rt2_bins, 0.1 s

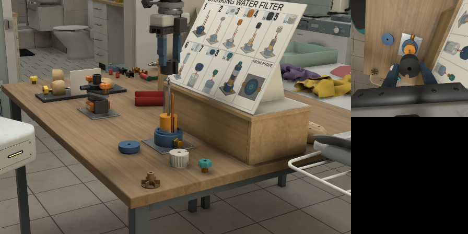R 423 437 241, 0 0 -100, 12 99 -1, 48. Base. Camera 1132 -684 496, -50 81 -30, 85 53 1

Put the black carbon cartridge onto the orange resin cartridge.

0 128 128 125 128 128 128 170 128 128 128
